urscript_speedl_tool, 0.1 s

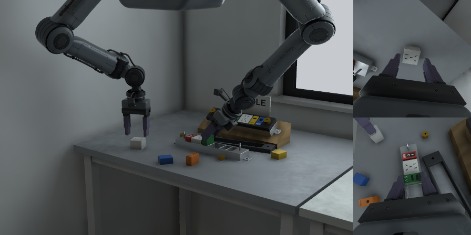R 112 548 1828, -52 75 42, 63 0 78, 44. L -152 550 1872, 0 100 0, -96 0 29, 61. Base. Camera 611, 0 26 97, 100 1 0

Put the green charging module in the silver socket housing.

speedl(in_tool([-0.004, -0.002, 0.004, 0.00, 0.00, 0.00]), a=5) # right
rq_move(164) # right
speedl(in_tool([0.000, 0.000, 0.000, 0.00, 0.00, 0.00]), a=5) # left
rq_move(90) # left
set_base([0.000, 0.000, 0.00])
